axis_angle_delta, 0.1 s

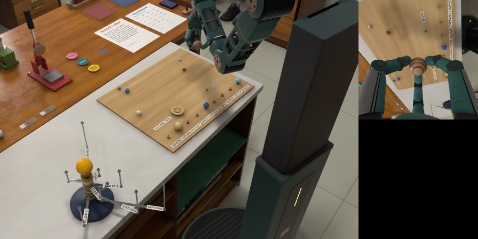R 530 -165 250, 0 0 -100, -81 59 0, 32, tips 0 -25 152, 21 12 152, -21 12 152. Base. Camera -528 790 1167, 56 -46 -69, -62 -78 2

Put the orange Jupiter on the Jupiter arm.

position: 2.8 3.5 2.7; rotation: 0.00 0.00 1.00 4.0; gripper: 1.8; thumb: 0.0 0.6 -0.2; index: -0.8 -0.4 -0.3; middle: 0.9 -0.4 -0.3
base: 0.0 0.0 0.0
